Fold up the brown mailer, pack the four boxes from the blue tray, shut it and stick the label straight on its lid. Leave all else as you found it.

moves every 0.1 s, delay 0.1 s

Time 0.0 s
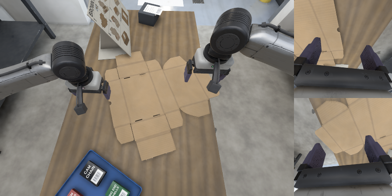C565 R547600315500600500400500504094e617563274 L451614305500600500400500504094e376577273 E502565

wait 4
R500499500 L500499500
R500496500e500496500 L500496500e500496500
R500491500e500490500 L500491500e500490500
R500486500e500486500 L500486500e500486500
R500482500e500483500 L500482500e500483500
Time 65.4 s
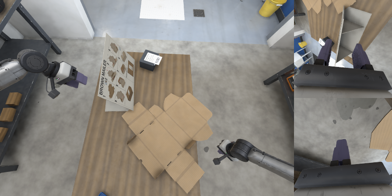C568 R606707251499600501433499574000e645602207 L427634320551586502414551498050e359579249 E503568

B562500500
B559500500
B553500500
B545500499
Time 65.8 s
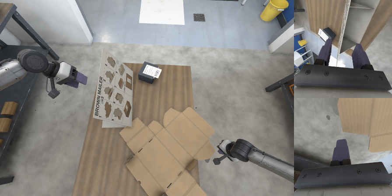C568 R606707252499600501433499574000e645602207 L427634320551586502414551498050e359580249 E503568

B533500500
B520500500
hold
R500501497
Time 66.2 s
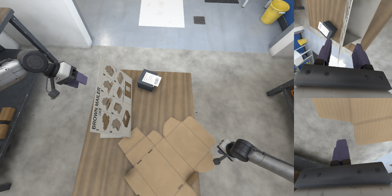C568 R606707252499600501433499574000e645602210 L427634320551586502414551498050e359580251 E503568

hold
hold
hold
hold
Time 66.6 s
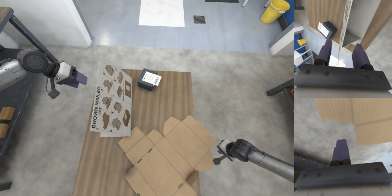C568 R606708252499600501433499574000e645602210 L427634320551586502414551498050e359580252 E503568

hold
R499504502 L502506512
R498509505 L504512525
R497515508500499500500 L506518536
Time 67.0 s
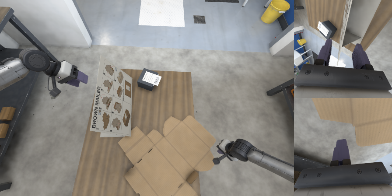C568 R606709252499600500433499574000e644602211 L427636323551586501414551498050e360580253 E503568

R497520508 L507521542500499500485
R496522506499499499500 L508523544
R497521505 L509524543
R497517504 L511526535e531513528
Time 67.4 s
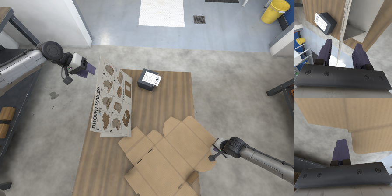C568 R605717255500600500432500574000e641610213 L430645341552586501415552497050e370586266 E503568

R498511501 L514527525
R499505500 L515527516500499501475
L515527510
L515526505
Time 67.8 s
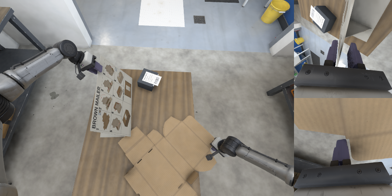C568 R604721256500600499432501573000e638614215 L436656351551586501414551497022e383593277 E503568

R500500500 L514524502501500500500
L512519501
L509515500
L506510500
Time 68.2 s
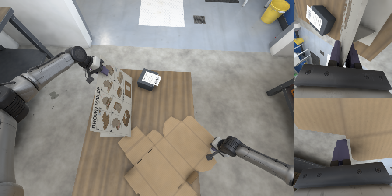C568 R604721256500600500432500573000e638614215 L441666352551586502414552497016e389598279 E503568

L504507500
L504508499500500500484
hold
hold
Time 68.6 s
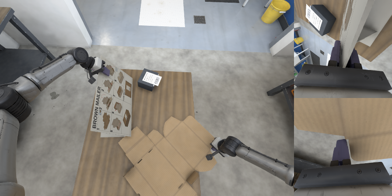C568 R604722256500600500432500574000e639614214 L442667352551586503414551497016e390599279 E503568

hold
hold
hold
hold
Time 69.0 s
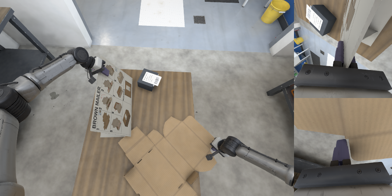C568 R604721256500600500432500573000e639614214 L443666352551586503414551498003e390599280 E503568

hold
hold
L501509498
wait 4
R502500498
hold
hold
hold
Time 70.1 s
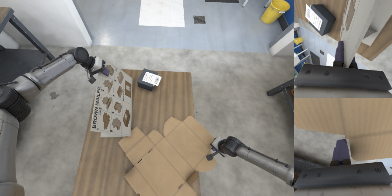C568 R604721256500600500432500573000e639614214 L443666352550586503414550498003e390599280 E503568

R498500501 L501511498
R496500503500501500500 L501513498
R494500504 L501515498
R494500503500500500500 L501516498
R492500505
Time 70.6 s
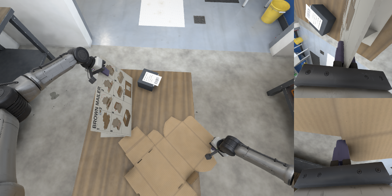C568 R603722257500600499433501574000e638615215 L443666352550586503414550498003e390599280 E503568

R490500507501499501500
R490500509501498501500
R490500512501497501500
R490500517501496501500
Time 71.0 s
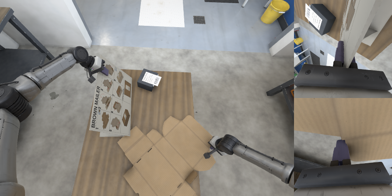C568 R602722258501600499432501573000e637616216 L442666353550586503414550498003e390599280 E503568

R491500521501495502500
R492500526502495502500 L504517494
R492499527502494502500
R492499528502494502500
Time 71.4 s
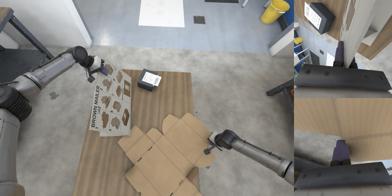C568 R602722265502600499428502570000e635617219 L441666354550586503414550497003e391599280 E503568

R492499530502494502500e491505520
R491498530502494502500
R490498530502493502500
R497499523501494501500
